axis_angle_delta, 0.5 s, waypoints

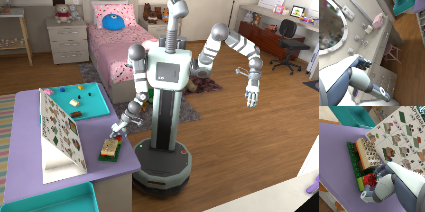R 509 -205 810, 0 -1 -100, 58 -81 0, 17, tips 15 19 90, 14 59 91, 5 37 53, -8 36 47. L 324 460 1040, 0 0 -100, -100 0 0, 81, tips 13 10 103, 18 -89 104, 3 -90 105, -11 -90 102. Base. Camera 1516 100 1688, -84 -8 -53, -14 99 6

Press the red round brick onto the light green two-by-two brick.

right position: -0.1 -0.1 1.3; rotation: 0.38 0.84 -0.38 0.1; gripper: 2.5; thumb: -0.1 -0.5 0.0; index: -0.1 0.4 0.0; middle: 0.0 0.0 0.0; ring: 0.0 0.0 0.0
left position: 0.0 0.0 0.0; rotation: 0.42 -0.91 0.04 0.1
base: 0.0 0.0 0.0
